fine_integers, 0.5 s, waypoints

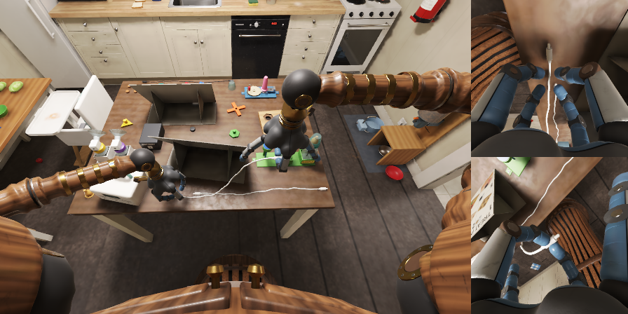R 467 -140 366, 0 0 -100, -100 1 0, 6, tips 0 -12 163, 129 0 171, 0 13 163, -116 0 177. L 472 271 68, 0 -17 -99, 72 69 -12, 32, tips 0 26 178, 25 0 179, 0 -25 179, -25 0 179. Base. Head 0 57. Camera 106 1 939, 54 0 -84, 0 -100 0
46671,-14040,36587,-22068,22326,-72,564,0,-1208,16286,12940,-34,17086,4,1316,16302,-11615,-32,17675,47170,27115,6784,11961,28252,-2442,3164,0,2602,17846,2521,0,17851,-2,-2522,17851,-2519,1,17852,0,0,0,7,9990

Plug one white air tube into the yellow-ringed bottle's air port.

46913,529,48692,-22096,22332,-69,0,0,-803,15989,12960,-34,17078,2,686,15871,-11642,-31,17662,47211,27301,6360,11951,28250,-2436,3183,0,2527,17800,2546,0,17845,-2,-2548,17844,-2546,1,17845,-2,-14,-1,-20,9995
